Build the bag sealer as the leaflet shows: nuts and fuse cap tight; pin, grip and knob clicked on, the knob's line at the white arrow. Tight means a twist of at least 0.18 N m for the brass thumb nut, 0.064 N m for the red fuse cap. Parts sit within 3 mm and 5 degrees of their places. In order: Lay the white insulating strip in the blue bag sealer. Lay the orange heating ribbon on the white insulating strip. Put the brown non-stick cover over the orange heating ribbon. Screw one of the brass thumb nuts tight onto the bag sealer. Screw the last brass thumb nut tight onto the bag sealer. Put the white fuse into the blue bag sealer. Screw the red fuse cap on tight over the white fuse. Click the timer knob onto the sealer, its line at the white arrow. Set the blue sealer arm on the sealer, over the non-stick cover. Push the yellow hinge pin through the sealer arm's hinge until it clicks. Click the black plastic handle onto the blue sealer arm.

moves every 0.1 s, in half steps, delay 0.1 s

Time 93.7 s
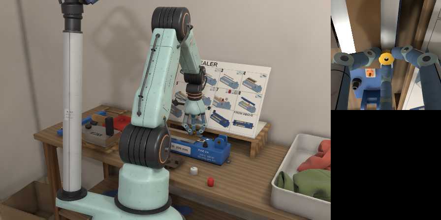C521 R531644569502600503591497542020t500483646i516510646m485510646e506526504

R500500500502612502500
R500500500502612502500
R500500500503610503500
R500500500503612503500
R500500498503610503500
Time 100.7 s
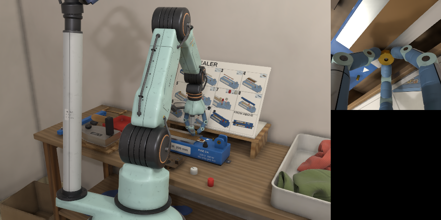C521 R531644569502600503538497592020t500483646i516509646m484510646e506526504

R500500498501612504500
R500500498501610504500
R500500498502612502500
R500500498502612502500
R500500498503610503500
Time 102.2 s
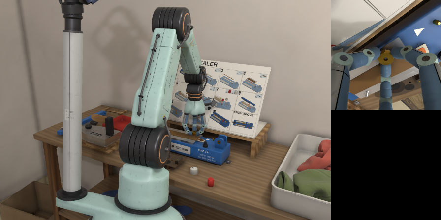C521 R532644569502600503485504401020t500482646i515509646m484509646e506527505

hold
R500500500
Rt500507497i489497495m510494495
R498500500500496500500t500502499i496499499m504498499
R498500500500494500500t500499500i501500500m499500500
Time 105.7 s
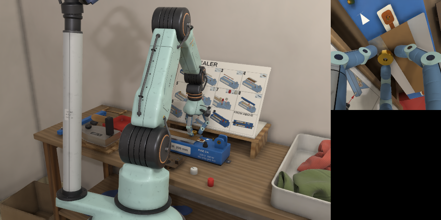C521 R532644568502600503400502500032t500476646i520512646m479512646e506526504

R500500500500504500500
R500500500500508500500t500504500m504498500
R500500502500512500500t500504500i496498500m504498500
R500500500500522500500t500504500i496498500m500499500
R500500500500536502500t500501500i499500500m501499500
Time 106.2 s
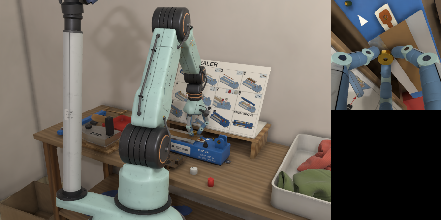C521 R532644569502600503400502508023t500481647i517509647m483510647e506527505

R500500500502564502500t500510495i486493492m514491492
R500502500502590502500t500520488i474486482m527484482
R500500500503602503500t500524486i469483477m531481477
R500498500501604504500t500525484i468483474m532481474
R500498500501606504500t500525485
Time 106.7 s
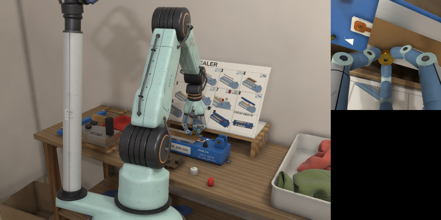C521 R532645568502600503431499573019t500483645i515508646m485510646e506526504

R500498500503606503500m531480475
R500498498503604503500i467484475
R500498498501604504500
R500498500501606504500
R500498500502604502500
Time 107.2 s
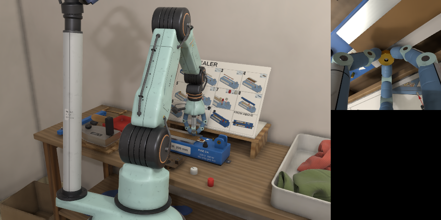C521 R531645568502600503523497597018t500484645i516507646m486511646e506527505

R500498500502604502500
R500498500503600503500i465486474m528477475
R500498500501584504500t500524486i464490475m526474476
R500496500500566502500i463494476m523470476
R500496500502556502500i462497476m521468477
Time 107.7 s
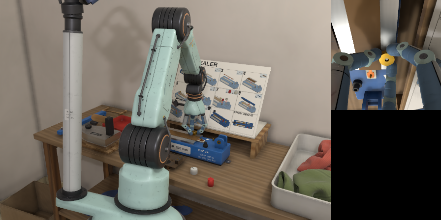C521 R531645568502600503590497544018t500484645i518500645m492517644e506527505

R500496500502550502500m520467476
R502496500500536500500t501524486i462499476m520466476
R502498498500522500500
R499498496500516500500t501524485i462498475m522467475
R499498496500514500500
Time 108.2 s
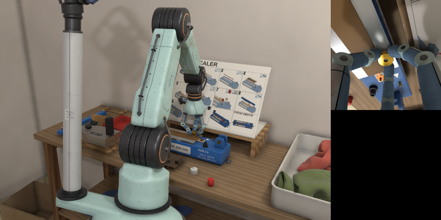C521 R531645569502600503599498511018t500483645i515503645m487513645e506527505

R501498496500512500500
R501498494500514502500
R499498494500524502500t501524485i464496476m525468474
R499498494500532500500
R499498494500528500500
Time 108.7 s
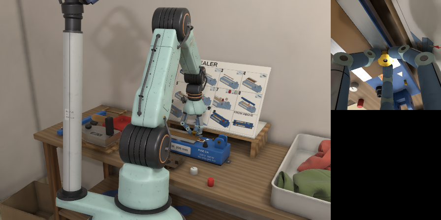C521 R531645569502600503600498494018t500483645i514505645m485512646e506527505

R499498494500520502500t501524485i464498476m525467473
R499498494500514502500
R500500498500496500500
Rt501524485i463499476m524466473
hold
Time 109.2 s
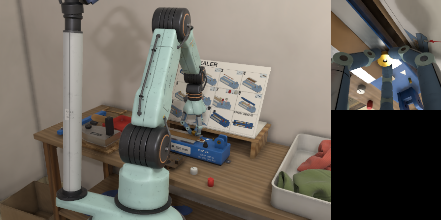C521 R532645569502600503599498485018t500483645i513506645m484512646e506527505

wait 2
R500500498500500500500t501524485i465498477
hold
R500500498
Rt501524485i466499477m526466472
R500500500500500500500
hold
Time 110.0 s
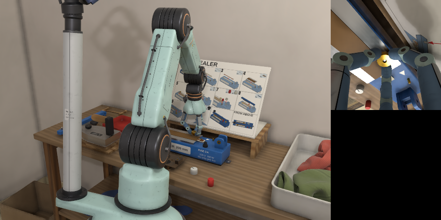C521 R532645570503600503599498485018t500483645i512506645m483511646e506527505

Rt501524485i467499478
hold
Rt501521488i471495481m528472475
R499500496t500509495i489497494m513489493
Rt500499500i501500500m500501500
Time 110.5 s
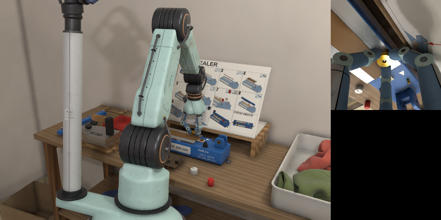C521 R532645570503600503599498486018t500483645i512507645m482511646e506527505

R499500494500498502500t500497500i502502500m497501500
R499500494500490500500
R501498496498474500500
R501498496498458498500m500499500
R501498496500450498500m501500500
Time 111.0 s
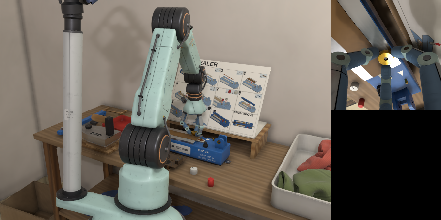C521 R532644569502600503600498500026t500480645i517509646m480512646e506527505

R501496496500448498500i497500498
R501496496498464500500i496499498
R500498498
Ri495497497
Ri494496497
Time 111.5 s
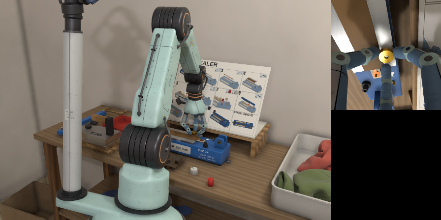C521 R532644568502600503595497530026t500479645i517511646m481512646e506526504

Rt500501501i499498499m502498500
Rt500502501i501499500m503497500
R500500498502502500500t500503501
R500500500502504500500t500498500i501500500m503498500
R500500500500506500500m504498500
R500500500500508500500
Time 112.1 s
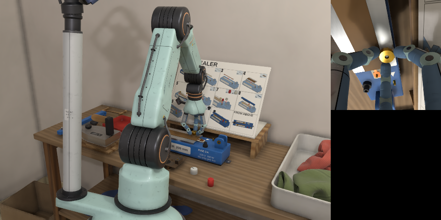C521 R532644568502600503596497528024t500480647i519512646m484509646e505526504

R500500500500512500500i501500500m504498500
R500500500500520500500t500509497i490493496m510494495
R500500500500526500500t500520491i476486486m523487484
R500500500500530502500t500528484i466481475m532481472
R500500500500532502500t500522488i471484480m527483478
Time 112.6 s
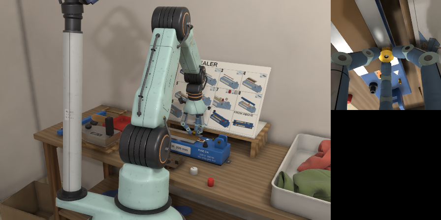C521 R532644568502600503599497511019t500482645i518509646m488508646e505526504

R500498502500532500500t500519490i474487483m523484482
R498498502502532500500t500521488i470487480m525482480
R500498502502532502500t500524486i466487477m527479477
R500498502500530502500t500525485i464487475m527477475
R501498504500524500500i463489475
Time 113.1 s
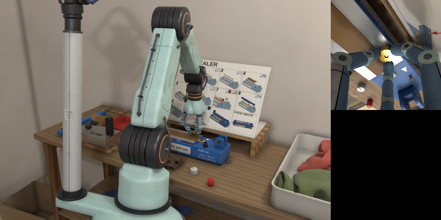C521 R532644568502600503598499479019t500482645i521505645m492511645e506526504

R501498504500518500500i461491475m524476476
R500500500500496500500
Ri461492475m523474476
hold
Ri461492474m523474476
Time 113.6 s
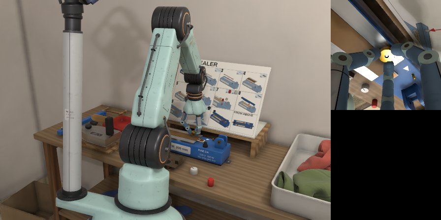C521 R532644568502600503597499478019t500483645i520506645m491510645e505526504

hold
Rt500517491i471493484m518483485
Rt500504499i493498498m504495498
Rt500499500i501500500m499501500
Rt500496500i503501500m497501500
Rt500493500i504504500m492503500
Rt500490500i505508500m485504500
Rt500492501i503507501m486503501
Rt500496501i501505501m491501501
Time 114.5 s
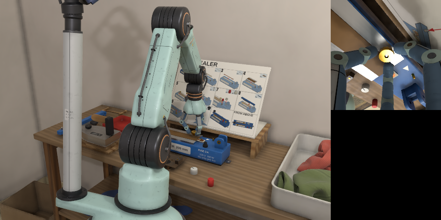C521 R532644568502600503597499477032t500475646i525509646m484514645e505526504

Ri500504501
hold
R500492500500498500500i500503500
R500474502500494500500
R497460503500486500500i501500500
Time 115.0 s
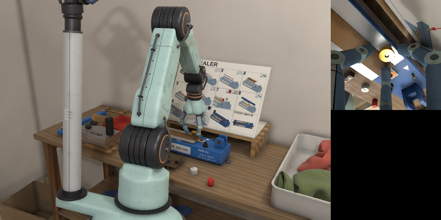C521 R532643568502600503597499478042t500471647i525515647m475515646e505526503

R493458506500468500500i500499500
R490464510498450500500
R487470515498436500500
R483476516500426500500
R483480516500424500500
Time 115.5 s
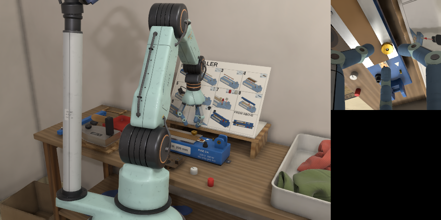C521 R529633570501600503599499514042t500471647i525515647m475515646e503523500

R486484520500424500500
R489488525500428500500
R494494526500438500500
R497500523500454500500
R500502516500470500500
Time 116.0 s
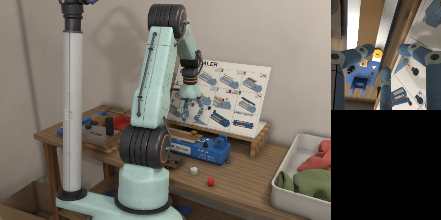C521 R526629576499600503568498573042t500471647i525515647m475515646e503524502

R501502506500486500500
R500500502
hold
hold
hold
B500503500
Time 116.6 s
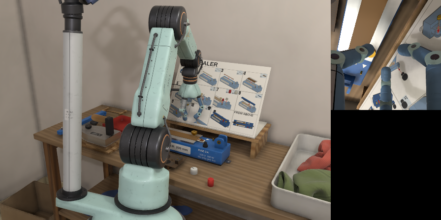C521 R526630578499600503557498582042t500471647i525515647m475515646e503525504

B501506500
B502510500
B503514500
R500500500 B503518500
B504522500
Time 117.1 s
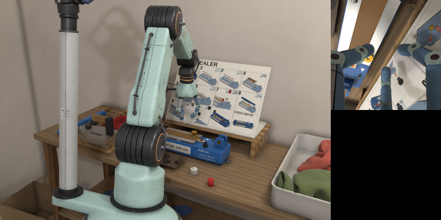C521 R522630581499600503558498582042t500471647i525515647m475515646e500525506

B504525500
B505527500
B505530500
B506532500
B506534500
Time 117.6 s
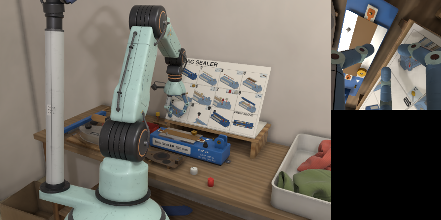C521 R509630588499600503558498582042t500471647i525515647m475515646e487525513

B506536500
B506537500
B507537500
B507537500
B507538500
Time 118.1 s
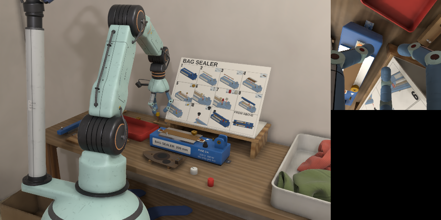C521 R491630599499600503558498582042t500471647i525515647m475515646e470525523

B507538500
B506536500
B506535500
B506534500
B506532500
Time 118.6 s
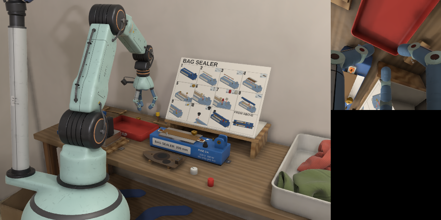C521 R474629609499600503558498582042t500471647i525515647m475515646e452525534

B505529500
B505526500
B504524499
B504521499
B503517500
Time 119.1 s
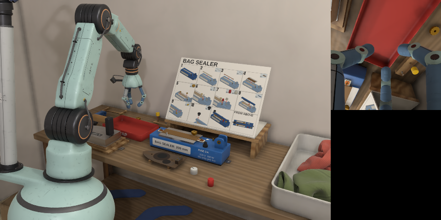C521 R461630617499600503558498582042t500471647i525515647m475515646e439525542

B502513501
B501509500
B501505500
hold
hold
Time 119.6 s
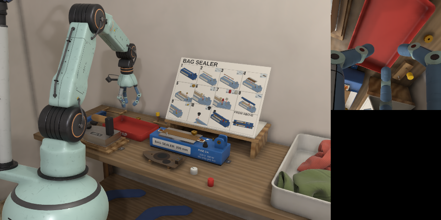C521 R456630620499600503558498582042t500471647i525515647m475515646e433525545

hold
hold
hold
R500502510500484500500
R501506524500466500500
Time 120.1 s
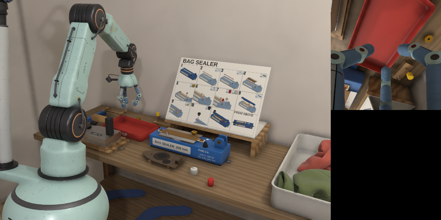C521 R456630620499600503556498583042t500471647i525515647m475515646e433525545

R504514544500446498500
R508522562500428498500
R514530577500418498500
R518538588500416498500
R519542584500420498500
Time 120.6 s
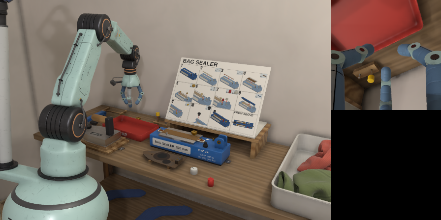C521 R459635636499600501498499600042t500471647i525515647m475515646e436535557

R517544576500428498500
R513544555500448498500
R507540529500472500500
R503524512502488500500
R500508502
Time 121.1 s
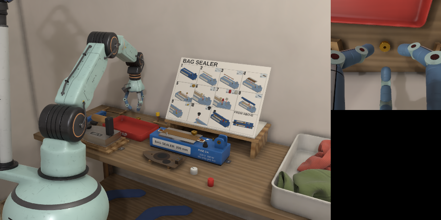C521 R462647650500600499451500587042t500471647i525515647m475515646e440553573

hold
hold
R505518505
R509538512
R509556514
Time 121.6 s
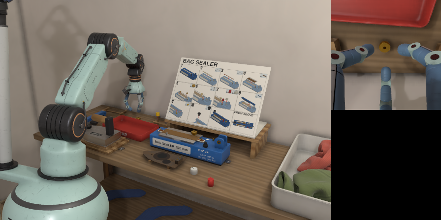C521 R463649651500600500451500587042t500471647i525515647m475515646e440554573

R507564511
R503550505
R502534502
R500516500
hold
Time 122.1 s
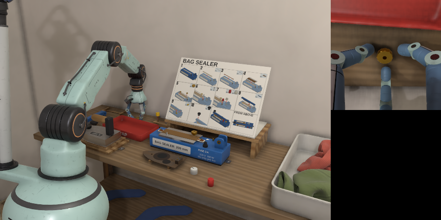C521 R464662653500600500451500587042t500471647i525515647m475515646e442562578

hold
hold
Rt500505500i496497500m503498500
hold
Rt500505500i496497500m503498500
Rt500505500i496497500m503498500
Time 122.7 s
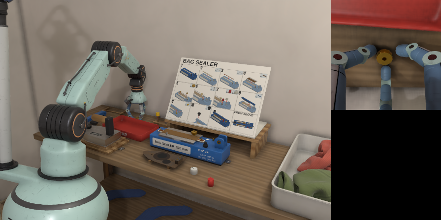C521 R464662653500600500451500587035t500475647i522513647m477513646e442563578

Rt500505500i496498500m503498500
Rt500505500i496498500m504498500
Rt500505500i495498500m504498500
Rt500505500i496497500m504498500
Rt500503500i498499500m504498500
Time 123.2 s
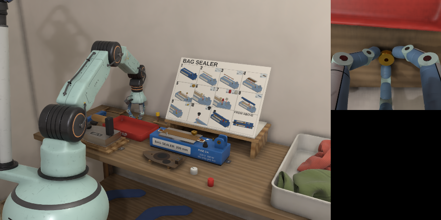C521 R464662653500600500451500587023t500482647i517510647m482511646e442563578

Rt500502499i497498498m502499499
Rt500506497i492495496m507496497
Rt500510495i486492493m512493494
Rt500511494i486491492m513492493
hold
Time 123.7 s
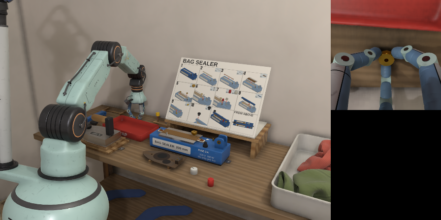C521 R464662653500600500451500587020t500483646i516509646m483510646e442563578

Rt500510495i487492493
Rt500508497i489494495m510494495
Rt500507497i491495496m508495496
R502492498
R501478496500498500500
R509460484500492500500
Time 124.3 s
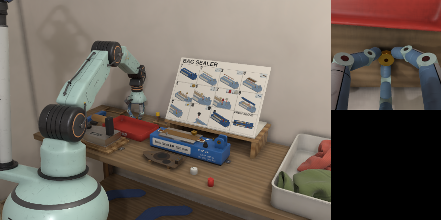C521 R464662653500600500451500587020t500483646i516509646m483510646e442562578

R518444463500482500500
R532442433500468500500
R543448408498456502500
R549456392498450502500t500508496i489494494m510494495
R552462387500448500500t500509496i488493494m511494494
